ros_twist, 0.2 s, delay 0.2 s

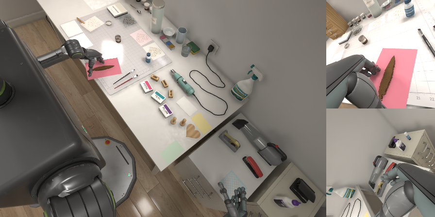R 492 -542 960, 63 75 -20, 63 -65 -43, 114, tips 18 -13 147, 25 124 148, 5 125 149, -15 125 145, -33 123 122. L 368 456 793, -12 -6 -99, -86 -48 14, 114, tips 18 13 147, 25 -124 148, 5 -124 149, -15 -125 145, -33 -123 122. Camera 172 -311 1752, 35 27 -90, 78 -61 12

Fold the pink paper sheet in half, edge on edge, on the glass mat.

right_twist: {linear: {x: 0.000, y: 0.000, z: 0.000}, angular: {x: 0.00, y: 0.00, z: 0.00}}
right_gripper: {position: 0.114}
right_thumb: {thumb_x: 0.000, thumb_y: 0.000, thumb_z: 0.000}
right_index: {index_x: 0.000, index_y: 0.000, index_z: 0.000}
right_middle: {middle_x: 0.000, middle_y: 0.000, middle_z: 0.000}
right_ring: {ring_x: 0.000, ring_y: 0.000, ring_z: 0.000}
right_little: {little_x: 0.000, little_y: 0.000, little_z: 0.000}
left_twist: {linear: {x: 0.000, y: 0.000, z: 0.000}, angular: {x: 0.00, y: 0.00, z: 0.00}}
left_gripper: {position: 0.114}
left_thumb: {thumb_x: 0.000, thumb_y: 0.000, thumb_z: 0.000}
left_index: {index_x: 0.000, index_y: 0.000, index_z: 0.000}
left_middle: {middle_x: 0.000, middle_y: 0.000, middle_z: 0.000}
left_ring: {ring_x: 0.000, ring_y: 0.000, ring_z: 0.000}
left_little: {little_x: 0.000, little_y: 0.000, little_z: 0.000}
